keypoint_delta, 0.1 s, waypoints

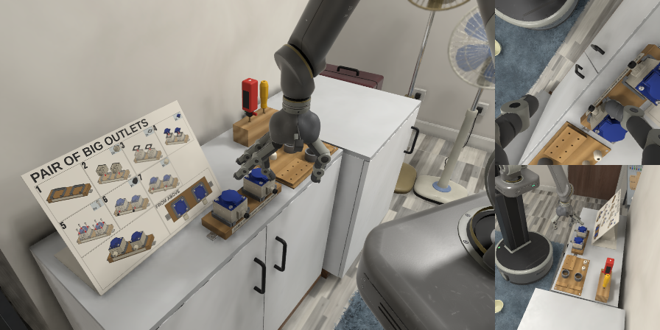R 101 513 682, 0 100 -1, -100 0 8, 84, tips 0 -62 176, 30 124 157, 0 46 178, -30 125 157. Base. Camera 674, 0 58 81, 100 1 0

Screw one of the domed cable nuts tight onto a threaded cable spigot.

R495509540469500477532501521t500513500i500500500m500484500r500500500 B500500500
